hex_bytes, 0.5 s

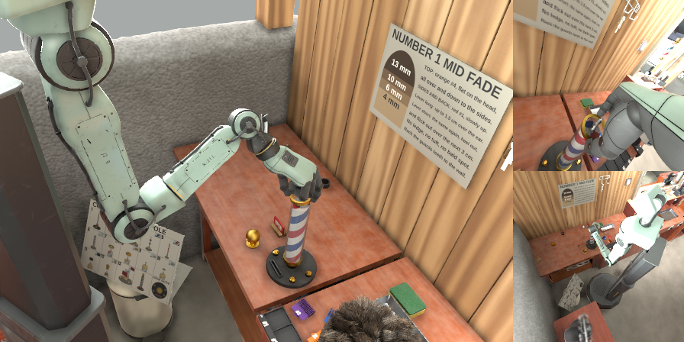R 157 762 823, 18 98 7, 90 -14 -42, 35, tips 20 18 149, 20 90 150, 8 53 79, -13 51 71. Base. Camera 1836, 3 64 77, 100 -5 0

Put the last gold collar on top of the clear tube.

7E97EB86A6F78077DFD42800800800800800800800800800800800800800800800
